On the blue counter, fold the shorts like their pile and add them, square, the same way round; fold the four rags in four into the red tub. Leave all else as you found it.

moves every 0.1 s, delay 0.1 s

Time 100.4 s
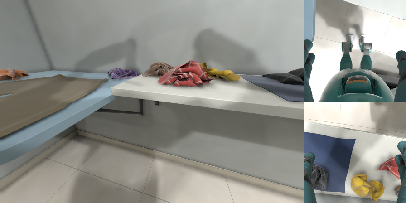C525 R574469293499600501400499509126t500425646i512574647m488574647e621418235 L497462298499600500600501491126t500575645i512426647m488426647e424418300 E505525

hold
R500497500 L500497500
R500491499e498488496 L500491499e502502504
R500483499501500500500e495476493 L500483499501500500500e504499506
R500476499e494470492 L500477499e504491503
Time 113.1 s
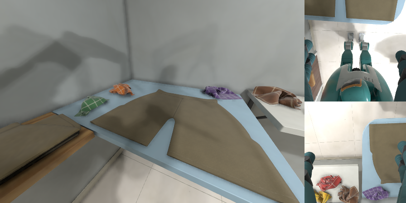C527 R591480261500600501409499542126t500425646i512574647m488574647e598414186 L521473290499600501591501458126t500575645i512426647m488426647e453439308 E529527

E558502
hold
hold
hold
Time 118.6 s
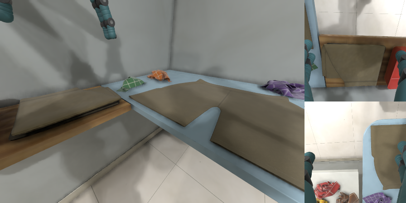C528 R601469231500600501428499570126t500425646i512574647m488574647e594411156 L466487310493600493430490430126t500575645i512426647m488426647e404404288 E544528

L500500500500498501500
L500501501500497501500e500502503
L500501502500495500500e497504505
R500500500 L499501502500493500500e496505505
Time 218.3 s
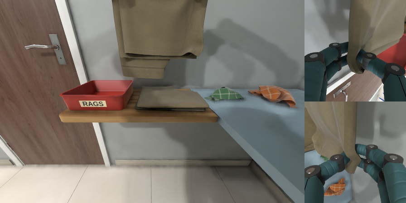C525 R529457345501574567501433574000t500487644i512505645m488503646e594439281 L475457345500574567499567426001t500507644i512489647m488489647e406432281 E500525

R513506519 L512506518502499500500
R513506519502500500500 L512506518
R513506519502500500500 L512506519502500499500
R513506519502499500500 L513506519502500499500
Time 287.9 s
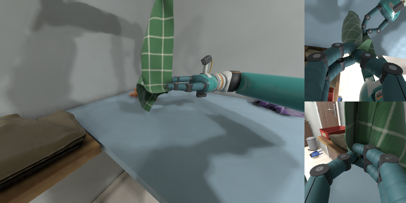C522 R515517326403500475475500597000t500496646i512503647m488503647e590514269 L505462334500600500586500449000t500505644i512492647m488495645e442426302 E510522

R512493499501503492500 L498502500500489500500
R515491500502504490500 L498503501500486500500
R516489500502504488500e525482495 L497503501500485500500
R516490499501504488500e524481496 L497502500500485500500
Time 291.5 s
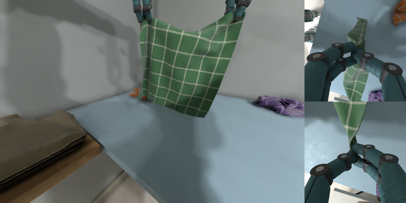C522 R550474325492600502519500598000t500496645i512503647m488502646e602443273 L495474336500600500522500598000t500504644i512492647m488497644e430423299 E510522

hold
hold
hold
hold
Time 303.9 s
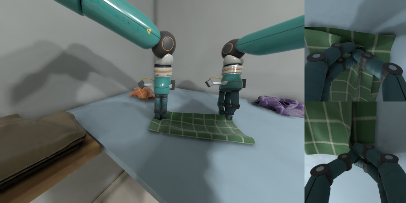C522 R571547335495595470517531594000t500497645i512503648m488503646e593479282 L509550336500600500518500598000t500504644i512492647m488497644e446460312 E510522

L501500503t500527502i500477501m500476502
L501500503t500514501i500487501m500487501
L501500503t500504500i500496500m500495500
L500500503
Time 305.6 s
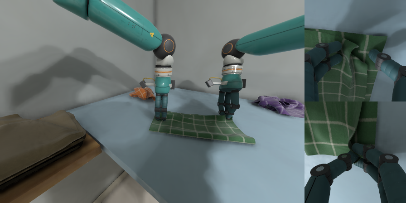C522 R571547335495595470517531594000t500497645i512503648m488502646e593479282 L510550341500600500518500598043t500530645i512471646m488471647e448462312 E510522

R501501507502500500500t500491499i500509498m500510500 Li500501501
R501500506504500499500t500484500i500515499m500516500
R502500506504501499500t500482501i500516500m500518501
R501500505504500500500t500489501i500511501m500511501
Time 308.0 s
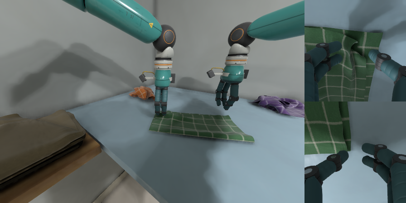C522 R573539345500600499518501598021t500481646i512518647m488519647e602471277 L509543341500600500518500598042t500530645i512471647m488471647e446458311 E510522

R497474486500492500500 L497478495
R498474486500492500500 L497478494
R498475485499492500500 L496479494
R497475485499492501500 L496479494
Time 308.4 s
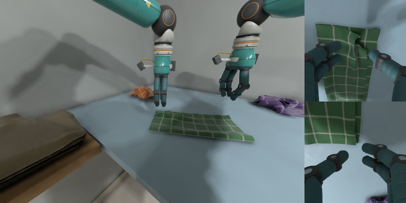C522 R572527339501600501507499600021t500481646i512518647m488519647e608465273 L508533339500600501518500598042t500530645i512471647m488471647e443451311 E510522

R498474486499491500500 L496479494
R498474486499491500500 L496479493500500499500
R497475486500492500500 L495479493
R498475486500493500500e506485492 L496479494
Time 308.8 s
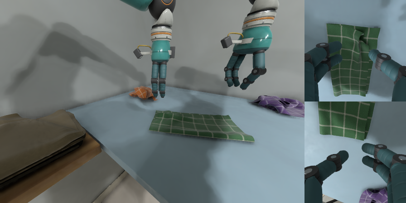C522 R571514332500600500492500600021t500481646i512518647m488519647e612458269 L506523336501600501518499598042t500530645i512471647m488471647e438444309 E510522

R498480489499494500500 L497483495
R499486492499495500500 L498489497
R499494496 L499495499
hold
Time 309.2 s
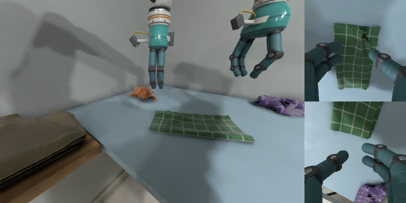C522 R570507327501600500484500599021t500481646i512518647m488519647e613455267 L505517334501600501518499598042t500530645i512471647m488471647e436442308 E510522

L500500500
hold
L500501500t500496500i500505500m500504500
L500506501t500495500m500505500
R500500500 L501511503t500495500i500506500m500505500
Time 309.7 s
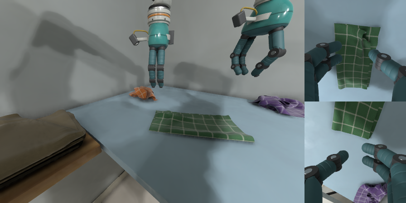C522 R570506327500600500484500599021t500481646i512518647m488519647e613455267 L505516334501600500518499598041t500530645i512472647m488472647e436441308 E510522

L502518505t500495500i500506500m500505500
L502522506t500495500m500505500
L502524506t500493498i500506498m500505498
L502524506t500498500i500501500m500502500e509510503
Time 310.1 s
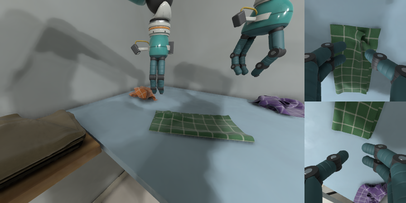C522 R570506327500600500484501599021t500481646i512518647m488519647e613455267 L506524336501600500518500598028t500523645i512479647m488478647e438446309 E510522

L502525506500501501500e510512503
L503524507
L503525507
L502524506
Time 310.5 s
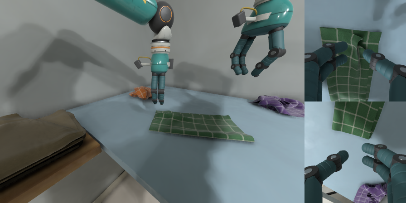C522 R570506327500600499484501599021t500481646i512518647m488519647e613455267 L507534339500600500519500598024t500521645i512480647m488480647e442452311 E510522

L501524503
L500524501
L500520500
L500514500
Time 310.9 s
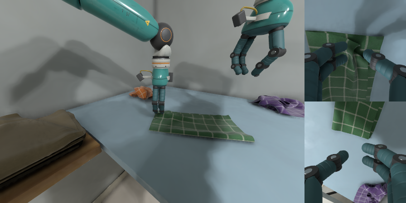C522 R570506327500600500484500599021t500481646i512518647m488519647e613455267 L507545340500600500519500598024t500521645i512480647m488480647e444458312 E510522

L500507501
L500502500
hold
hold
hold
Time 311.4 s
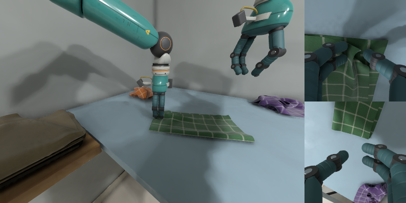C522 R570506327500600500484500599021t500481646i512518647m488519647e613455267 L507549340500600500519500598024t500521645i512480647m488480647e445461312 E510522

hold
Lt500495500i500505500m500505500
hold
Lt500495500i500506500m500505500
Lt500495500i500506500m500505500
Lt500495500i500506500m500505500
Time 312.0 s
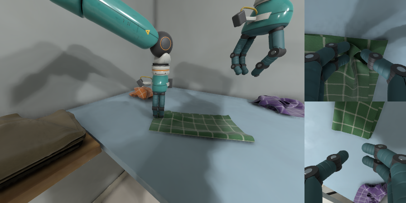C522 R570506327500600500484500599021t500481646i512518647m488519647e613455267 L507549340500600500519500598015t500517645i512484647m488484647e445461312 E510522

Lt500495500i500506500m500505500
Lt500495500i500506500m500505500
Lt500495500i500506500m500505500
Lt500495500i500506500m500506500
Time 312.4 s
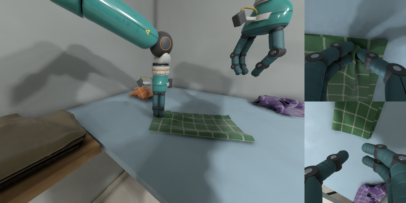C522 R570506327500600500484500599021t500481646i512518647m488519647e613455267 L507549340500600500519500598004t500511645i512491647m488490647e445460312 E510522

Lt500495500i500506500m500506500
Lt500495500i500506499m500506500
Lt500494500m500506500
Lt500493497i500508497m500507497
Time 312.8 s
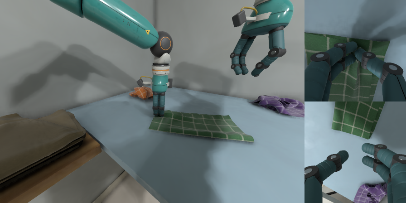C522 R570506327500600500484500599021t500481646i512518647m488519647e613455267 L507549340500600500519500598000t500508647i512495648m488494648e445460312 E510522

Lt500481490i500517492m500516492
Lt500471481i500525486m500524486
Lt500469479i500527484m500526485
Li500525485
Lt500470480
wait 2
L500497499
L500493498
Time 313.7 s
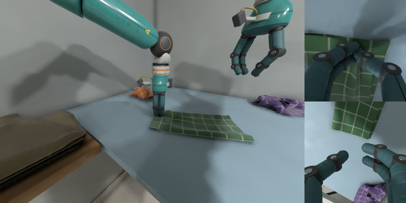C522 R570506327500600500484501599021t500481646i512518647m488519647e613455267 L507548340500600500519500598000t500506646i512498647m488496647e445460312 E510522

L500488497
L499485497
L499484496
L499485496499499500500
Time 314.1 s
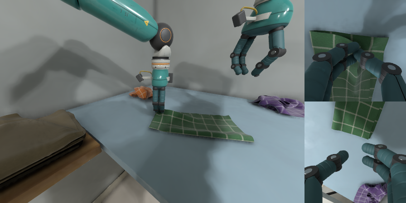C522 R570506327500600500484500599021t500481646i512518647m488519647e613455267 L507543339500600500519500598000t500506646i512498647m488496647e444457312 E510522

L499488497
L500491498
hold
L500499499
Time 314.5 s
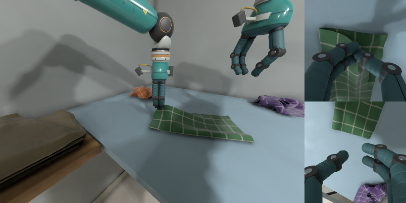C522 R570506327500600500484500599021t500481646i512518647m488519647e613455267 L507538338500600500518500598000t500506646i512498647m488496647e442454311 E510522

hold
L500500500
hold
L500502501501500500500
L500504503503500500500
L499507505504500499500
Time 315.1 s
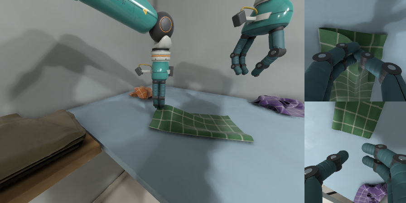C522 R570506327500600500484500599021t500481646i512518647m488519647e613455267 L507539338500600501518499598000t500506646i512498647m488496647e442454311 E510522

L499508506506500499500
L498509504507500499500
L499509503507500498500
L499509500507500498500
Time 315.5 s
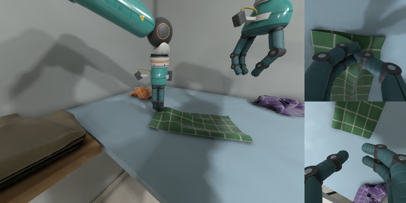C522 R570506327500600500484500599021t500481646i512518647m488519647e613455267 L506543340502599510518490598000t500506646i512498647m488496647e441454311 E510522

L500509497507500499500e500495499
L501507493506500499500
L501505489504500499500
L500504489503500499500
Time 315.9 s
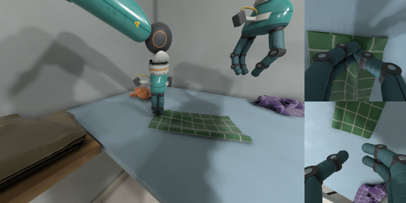C522 R570506327500600500484500599021t500481646i512518647m488519647e613455267 L506546338504598519518480596000t500505646i512498647m488496647e441453311 E510522

L501503490503500499500
L501503489503500500500
L500503489503500500500
L500503492
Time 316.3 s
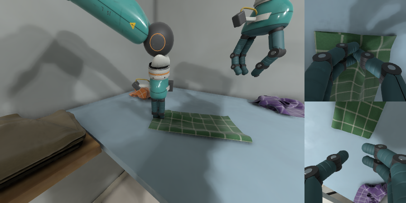C522 R570506327500600500484501599021t500481646i512518647m488519647e613455267 L507548334504597524518476595000t500505646i512498647m488496647e441452311 E510522

L500502494501500500500
hold
hold
hold
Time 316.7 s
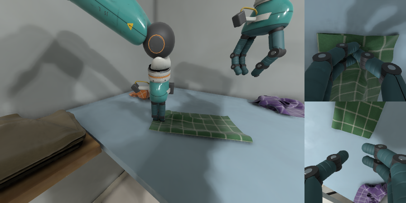C522 R570506327500600500484500599021t500481646i512518647m488519647e613455267 L507548331505597526518474595000t500505646i512498647m488496647e441452311 E510522

L500500502
L500500505499500500500
L500499507
L500499509498500500500
L500499510498500500500
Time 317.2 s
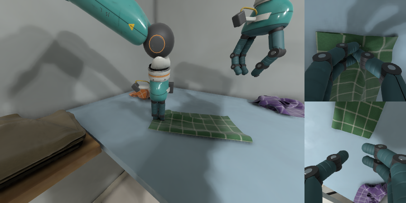C522 R570506327500600500484500599021t500481646i512518647m488519647e613455267 L507548333505597525518475595000t500505646i512498647m488496647e441452311 E510522

L499499510498500500500
L499499510498500500500
L500499510498500501500
L500500510497500501500
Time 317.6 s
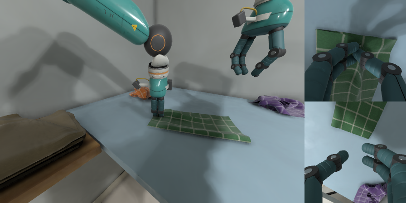C522 R570506327500600500484500599021t500481646i512518647m488519647e613455267 L506548338504598521518478596000t500505646i512498647m488496647e440454311 E510522

L500501509497500500500
L500502509497500500500
L500502510497500501500
L500502508497500501500e505502500
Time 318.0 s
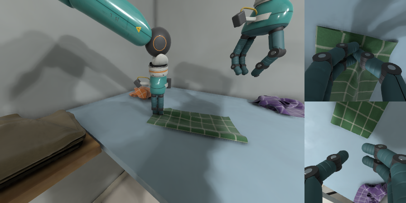C522 R570506327500600500484500599021t500481646i512518647m488519647e613455267 L506548342504599517518483597000t500505646i512498647m488496647e441456311 E510522

L501501505
L501500503
hold
hold
